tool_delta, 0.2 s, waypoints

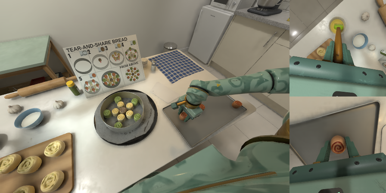R 209 521 280, -1 100 0, -47 -1 88, 40. L -679 249 91, -24 96 14, 45 -2 89, 19. Base. Head -23 51. Camera 548, 0 78 63, 100 0 0

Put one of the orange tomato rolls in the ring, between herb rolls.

R500500473500500500497 L500500500500500500490 B500500500
